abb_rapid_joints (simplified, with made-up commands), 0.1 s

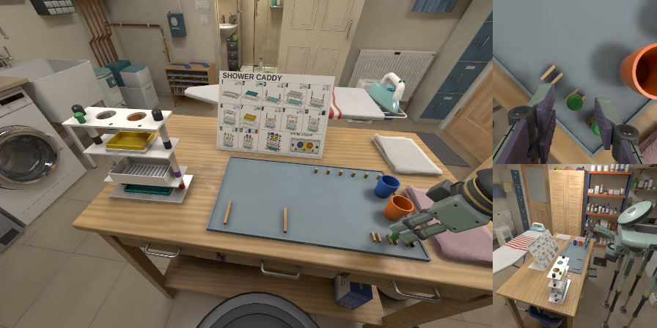R joints 109 91 -68 110 108 -99 -40, 520 -330 84, 18 17 -97, 70 -71 0, 36. Torso joints 607. Base. Head 8 42. Camera 238 12 492, 73 10 -68, 14 -99 0
MoveAbsJ [109.0,90.6,-68.1,109.7,108.1,-99.4,-39.9], v10, fine, tool0;
g_MoveTo 36.5;
Set_torso [606.6];
Set_base [0.0,0.0,0.0];
Set_head [8.1,42.5];

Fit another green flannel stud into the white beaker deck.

MoveAbsJ [109.2,89.8,-68.9,110.3,107.1,-98.8,-39.5], v40, fine, tool0;
Set_head [8.1,42.4];
